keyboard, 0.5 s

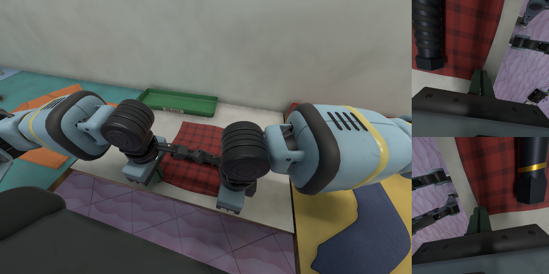R 58 398 138, 0 100 1, 29 -1 96, 2. L -137 398 196, 0 100 0, -29 0 -96, 4. Base. Head 17 49. Camera 412, 0 75 66, 100 0 0

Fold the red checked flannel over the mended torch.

R> d2 r12 w5 x2 L> d1 r12 w4 x4
